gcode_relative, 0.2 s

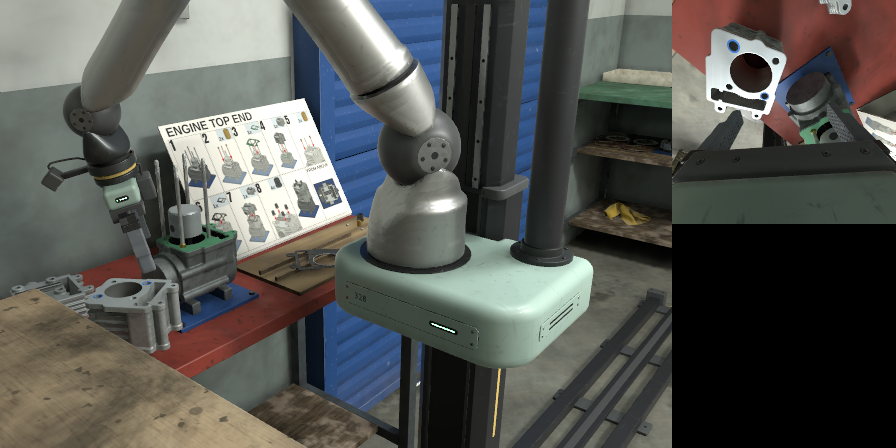R 285 -339 885, -22 6 -97, -51 -86 6, 110. Base. Camera 806 510 1273, -71 -62 -35, -65 76 -1

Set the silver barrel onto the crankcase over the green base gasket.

G91 G1 X15.7 Y6.6 Z-4.1 A-1.6 B-3.4 C-7.2 S110.0
